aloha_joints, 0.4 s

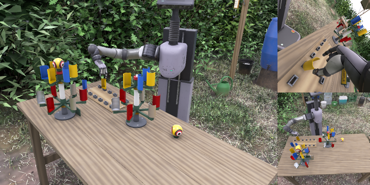R joints 123 122 77 102 -66 -102 -76, 252 -439 121, 0 0 -100, 39 92 0, 35, tips 13 6 104, 13 72 106, 6 37 63, -8 34 56. Torso joints 674. Base. Camera 1550 430 686, -83 -38 -41, -42 91 2
[2.141, 2.123, 1.336, 1.786, -1.146, -1.776, -1.330, 0.44, 0.013, 0.006, 0.104, 0.013, 0.072, 0.106, 0.006, 0.037, 0.063, -0.008, 0.034, 0.056, 0.674, 0.000, 0.000, 0.000]

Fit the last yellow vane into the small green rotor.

[2.138, 2.130, 1.314, 1.790, -1.157, -1.755, -1.342, 0.44, 0.013, 0.006, 0.104, 0.013, 0.073, 0.105, 0.006, 0.037, 0.063, -0.008, 0.034, 0.055, 0.674, 0.000, 0.000, 0.000]
